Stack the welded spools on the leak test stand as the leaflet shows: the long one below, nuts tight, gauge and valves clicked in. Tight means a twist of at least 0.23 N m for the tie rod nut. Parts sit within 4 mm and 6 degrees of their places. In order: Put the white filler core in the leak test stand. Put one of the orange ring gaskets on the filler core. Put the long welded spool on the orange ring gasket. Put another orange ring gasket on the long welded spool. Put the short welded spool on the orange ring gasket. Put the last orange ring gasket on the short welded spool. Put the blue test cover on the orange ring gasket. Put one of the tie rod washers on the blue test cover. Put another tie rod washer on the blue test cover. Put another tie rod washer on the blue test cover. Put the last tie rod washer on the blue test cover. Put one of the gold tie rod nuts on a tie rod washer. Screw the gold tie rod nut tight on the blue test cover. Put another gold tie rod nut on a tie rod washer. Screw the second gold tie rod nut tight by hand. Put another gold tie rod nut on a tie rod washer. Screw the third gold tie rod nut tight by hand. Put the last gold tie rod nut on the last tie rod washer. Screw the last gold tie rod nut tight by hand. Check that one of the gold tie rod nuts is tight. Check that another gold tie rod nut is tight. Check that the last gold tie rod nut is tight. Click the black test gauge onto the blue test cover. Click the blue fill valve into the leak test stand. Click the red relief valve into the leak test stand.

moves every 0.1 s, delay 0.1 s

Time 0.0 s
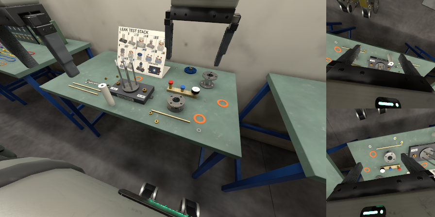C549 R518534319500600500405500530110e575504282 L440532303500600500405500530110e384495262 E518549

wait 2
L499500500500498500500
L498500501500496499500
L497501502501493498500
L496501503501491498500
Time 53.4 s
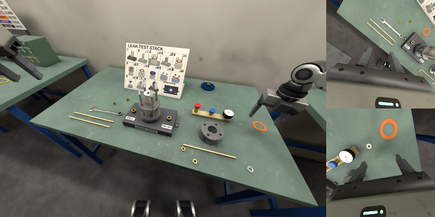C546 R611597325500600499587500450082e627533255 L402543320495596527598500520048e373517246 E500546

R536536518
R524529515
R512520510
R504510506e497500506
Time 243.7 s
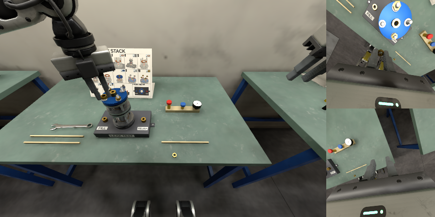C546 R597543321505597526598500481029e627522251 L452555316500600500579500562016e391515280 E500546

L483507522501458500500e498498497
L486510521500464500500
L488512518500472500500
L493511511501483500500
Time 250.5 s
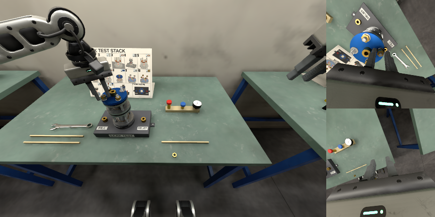C546 R597543321505597526598500481029e627522251 L444568328500600500430500429024e390524281 E500546

L500500500500448500500e500494499
L500500500500447500500
L500499500501447500500
L500500500501447500500
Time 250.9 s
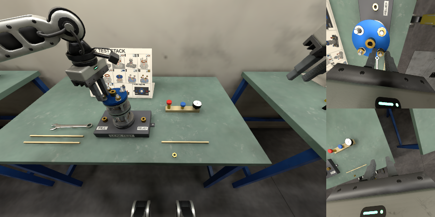C546 R597543321505597526598500481029e627522251 L444568328500600500493500400024e390523281 E500546

L500500500500447500500
L500500500500448500500
L500500500500448500500
L500500500500447500500e500495499
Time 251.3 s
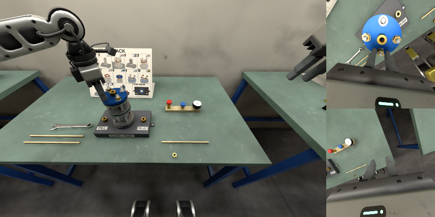C546 R597543321505597526598500481029e627522251 L444568328500600500574500432024e390522281 E500546

L500500500500447500500
L500500500500448500500
L500500500500448500500
L500500500500447500500
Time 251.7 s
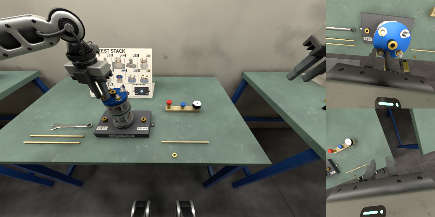C546 R597543321505597526598500481029e627522251 L444568328500600500600500506024e390521280 E500546

L500500500500447501500
L500500500500448501500e500494499
L500500500501448500500
L500500500501447500500
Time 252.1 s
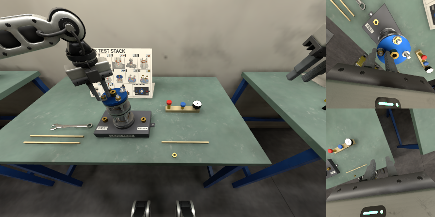C546 R597543321505597526598500481029e627522251 L444568328500600500572500569024e390520280 E500546

L500500500500447500500
L500500500500451500500
L500500500500470500500
L500500500500490500500
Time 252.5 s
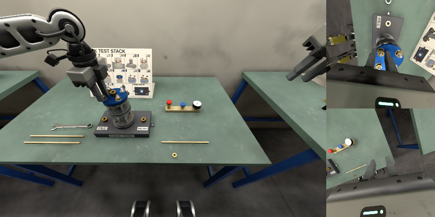C546 R597543321505597526598500481029e627522251 L444568328499600500504500600024e390519280 E500546

hold
hold
L500500500500500500489
hold
hold
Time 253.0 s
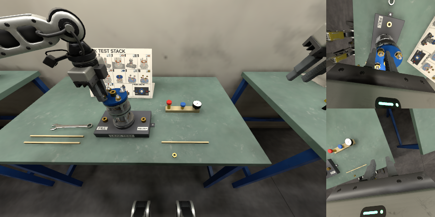C546 R597543321505597526598500481029e627522251 L444568328500600500502500600016e390519280 E500546

hold
L500500499500504500500
L500500499499523500496
L500500499499543500500e500500500
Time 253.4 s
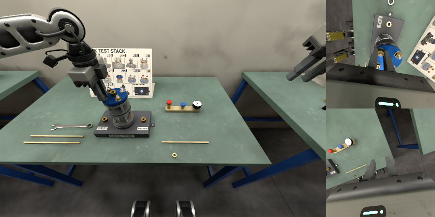C546 R597543321505597526598500481029e627522251 L444568328500600500509500600016e390520280 E500546

L500500499500551500500
L500500499500552500500
L500500499499553500500
L500500499499553500500
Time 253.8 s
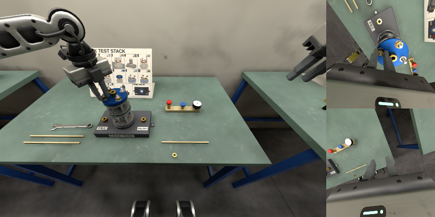C546 R597543321505597526598500481029e628522251 L444568328500600500576500565016e390521280 E500546

L500500499500553500500e500501500
L500500499500553500500
L500500499499553500500
L500500499499553500500
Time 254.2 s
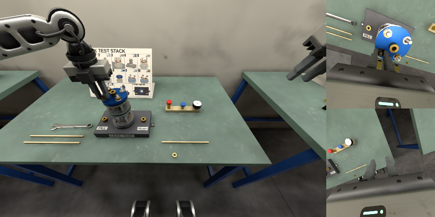C546 R597543321505597526598500481029e627522251 L444568328500600501600500500016e390521280 E500546

L500500499500553500500
L500500499500553500500e500500500
L500500499499552500500
L500500499499552501500
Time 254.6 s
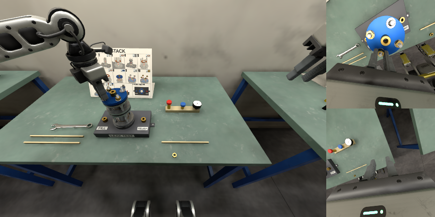C546 R597543321505597526598500481029e627522251 L444568328500600500569500427016e390522280 E500546

L500500499500553500500
L500500499500553500500
L500500499499553500500e500500500
L500500499499553500500
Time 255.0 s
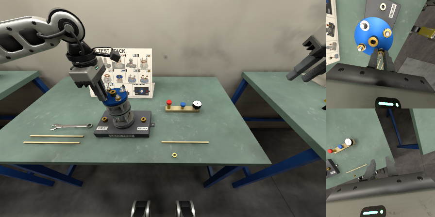C546 R597543321505597526598500481029e627522251 L444568328500600501496501400016e390524281 E500546

L500500499500553500500
L500500499499553500500
L500500500499552501500
L500500500500552500500e500500500
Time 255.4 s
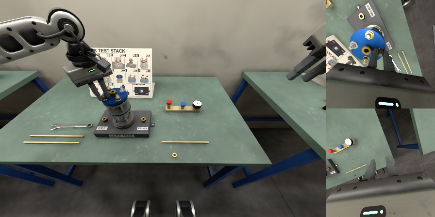C546 R597543321505597526598500481029e627522251 L444568328500600500424500435016e390524281 E500546

L500500500500553500500
L500500500500553500500
L500500500500553500500
L500500500500549501500
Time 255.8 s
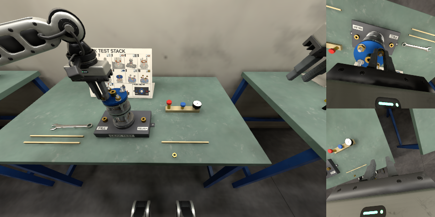C546 R597543321505597526598500481029e628522251 L444568328500600500402500519016e390526281 E500546

L500500500500530500500
L500500500500510500500
hold
hold
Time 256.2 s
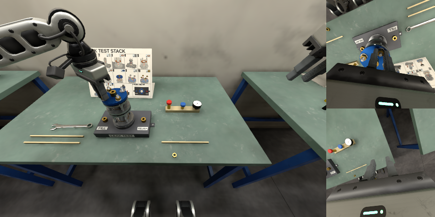C546 R597543321505597526598500481029e627522251 L444568328500600500415500553016e390526281 E500546

L500500500500500500515
L500500500500500500508
hold
hold
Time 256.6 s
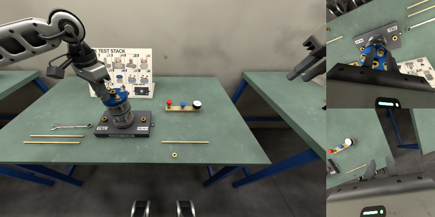C546 R597543321505597526598500481029e627522251 L444568328500600500415500553024e390526281 E500546

L500500500500488500500
L500500500500467500500e500495499
L500500500500452500500
L500499500500448500500
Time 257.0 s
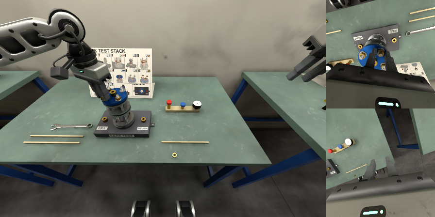C546 R597543321505597526598500481029e627522251 L444568328500600500403500523024e390524281 E500546

L500500500500448500500
L500500500500447500500
L500500500500447500500
L500500499500448500500e500494499
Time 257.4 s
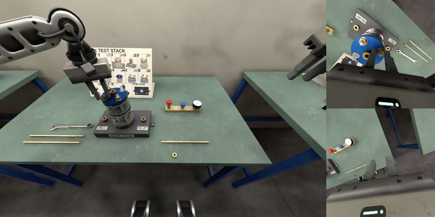C546 R597543321505597526598500481029e627522251 L444568328500600500411500454024e390524281 E500546

L500500499500448500500
L500499500501447500500
L500500501500447500500
L500500500500447500500
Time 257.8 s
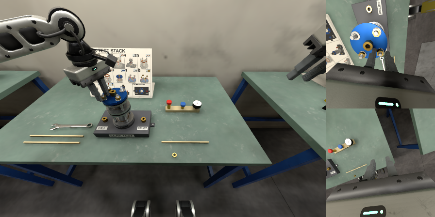C546 R597543321505597526598500481029e627522251 L444568328500600500471500404024e390523281 E500546

L500500500500447500500
L500500500501448500500
L500500500501448500500e500495499
L500500500500447500500
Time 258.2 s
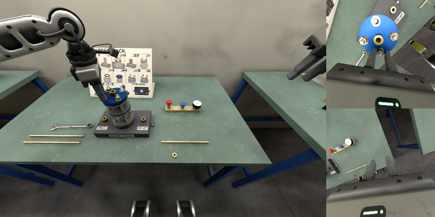C546 R597543321505597526598500481029e627522251 L444568328500600500549500413024e390523281 E500546

L500499500500447500500
L500500500500448500500
L500500500500448500500
L500500500500447500500
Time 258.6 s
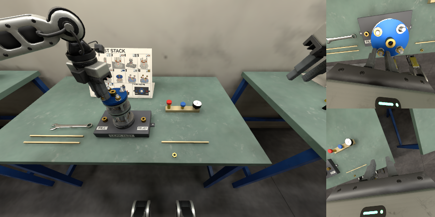C546 R597543321505597526598500481029e627522251 L444568328500600500597500475024e390521281 E500546

L500500500500447500500e500495499
L500500500500448500500
L500500500500448500500
L500500500500447501500
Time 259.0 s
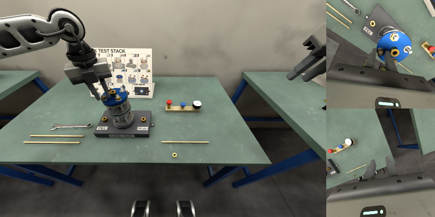C546 R597543321505597526598500481029e627522251 L444568328500600500579500561024e390520280 E500546

L500500500500447501500
L500500500501448500500e500496499
L500500500501460500500
L500499500500481500500
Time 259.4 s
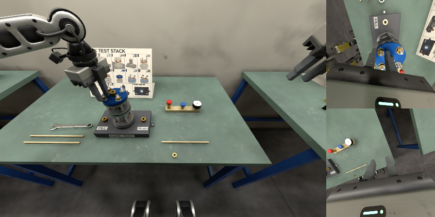C546 R597543321505597526598500481029e627522251 L444568328499600500514500599024e390519280 E500546

L500500500499495500500
hold
hold
L500500500500500500489
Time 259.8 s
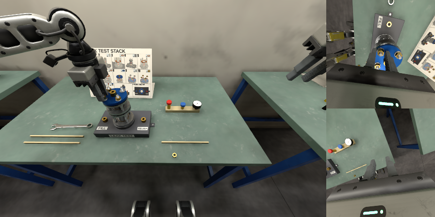C546 R597543321505597526598500481029e627522251 L444568328499600500504500600024e390519280 E500546

hold
hold
hold
L500500499500504500500
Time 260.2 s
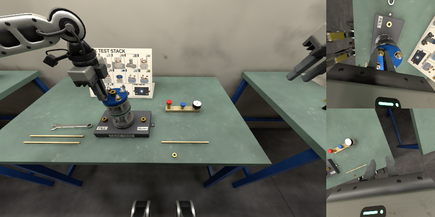C546 R597543321505597526598500481029e627522251 L444568328499600500504500600016e390519280 E500546

L500500499500523500496
L500500499500543500500
L500500499500551500500
L500500499500553500500e500500500
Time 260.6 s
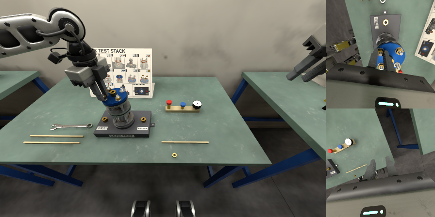C546 R597543321505597526598500481029e627522251 L444568328499600500545500589016e390520280 E500546

L500500499500553500500
L500500499499553500500
L500500499499553500500
L500500499499554500500
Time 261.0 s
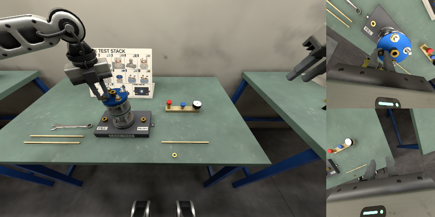C546 R597543321505597526598500481029e627522251 L444568328499600500596500529016e390521280 E500546

L500500499499553500500
L500500499500553500500e500501500
L500500499500553500500
L500500499499553500500
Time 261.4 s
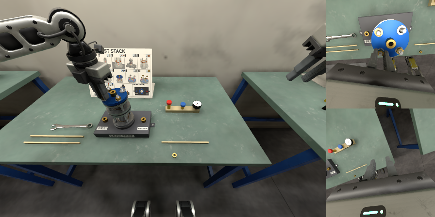C546 R597543321505597526598500481029e628522251 L444568328499600501591501460016e390522281 E500546

L500500499499553500500
L500500499499552500500e500500500
L500500499499552500500
L500500499499553500500
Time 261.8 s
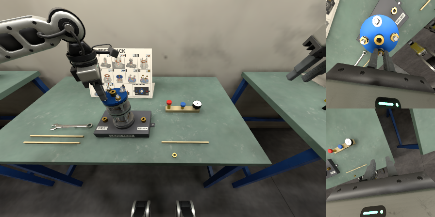C546 R597543321505597526598500481029e627522251 L444568328500600500534501406016e390523281 E500546

L500500499499553500500
L500500499499553500500
L500500499499553500500
L500500500499552500500e500499500
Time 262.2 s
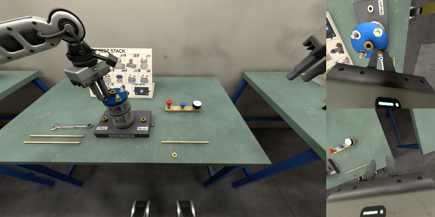C546 R597543321505597526598500481029e627522251 L444568328500600500456500410016e390524281 E500546

L500500500499552500500
L500500500500553500500
L500500500500553500500
L500500500500552500500
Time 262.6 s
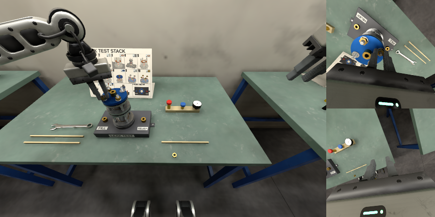C546 R597543321505597526598500481029e627522251 L444568328500600500402500480016e390525281 E500546

L500500500500553500500
L500500500500549500500e499499499
L500500500500530500500
L500500500500510500500
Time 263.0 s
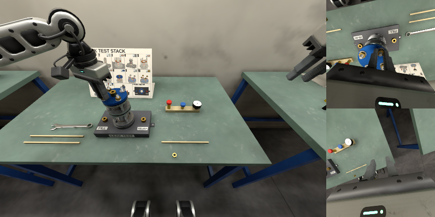C546 R597543321505597526598500481029e628522251 L444568328500600500414500550016e390525281 E500546

hold
hold
L500500500500500500515
L500500500500500500508
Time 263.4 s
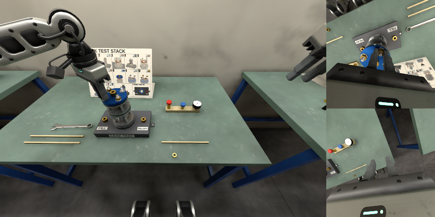C546 R597543321505597526598500481029e627522251 L444568328500600500416500554022e390525281 E500546

hold
hold
L500500500500488500500
L500500500500467500500
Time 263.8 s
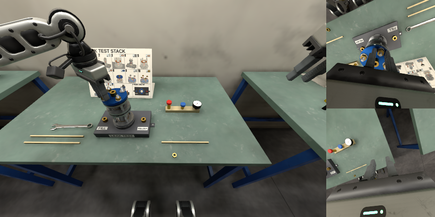C546 R597543321505597526598500481029e627522251 L444568328500600500412500547024e390525281 E500546

L500500500500452500500
L500500500500448500500
L500500500500448500500
L500500500500447500500e500495499
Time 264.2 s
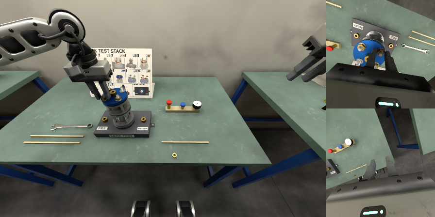C546 R597543321505597526598500481029e627522251 L444568328500600500401500483024e390525281 E500546

L500500500500447500500
L500500500500448500500
L500500500500448500500
L500500500500447500500
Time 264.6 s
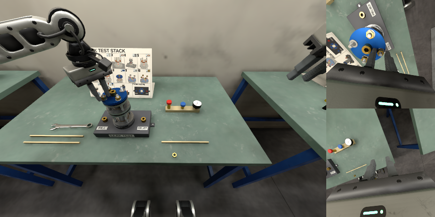C546 R597543321505597526598500481029e627522251 L444568328500600500443500418024e390524281 E500546

L500500500500447500500
L500500500501447500500e500494499
L500500500501448500500
L500500499500448500500
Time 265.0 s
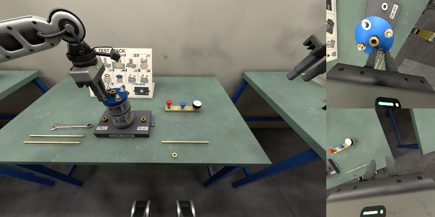C546 R597543321505597526598500481029e627522251 L444568328500600500521500402024e390523281 E500546

L500500500500447500500
L500500500500447500500
L500500500500448500500
L500500500500448500500
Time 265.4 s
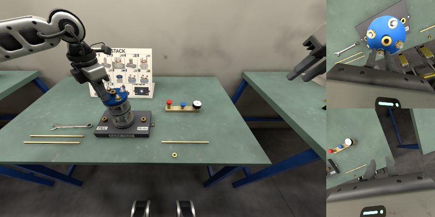C546 R597543321505597526598500481029e627522251 L444568328500600500585500447024e390522281 E500546

L500500500500447500500e500495499
L500500500500447500500
L500500500500447500500
L500500500500448501500
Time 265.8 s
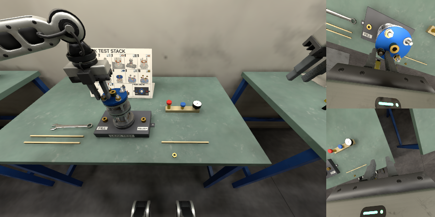C546 R597543321505597526598500481029e627522251 L444568328500600500597500525024e390521280 E500546

L500500500500448501500
L500500500500447500500e500496499
L500500500501447500500
L500499500501447500500
